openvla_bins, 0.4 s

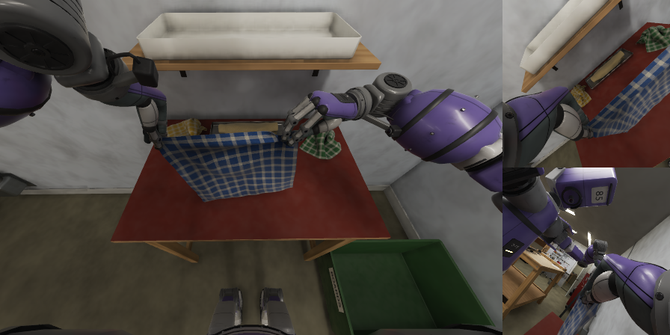R 86 -57 353, -71 58 40, -62 -26 -74, 0, tips 9 42 125, 18 47 124, 3 53 128, -13 47 122. L -190 -57 351, -10 73 68, 0 68 -73, 0, tips 13 -37 126, 17 -51 125, 5 -48 124, -12 -47 122. Base. Head 0 54. Camera 568, 0 -58 -81

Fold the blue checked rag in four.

128 128 128 128 128 128 0 128 128 128 128 128 128 128 128 128 128 128 128 128 128 128 128 128 128 0 128 128 128 128 128 128 128 128 128 128 128 128 128 128 128 128 128
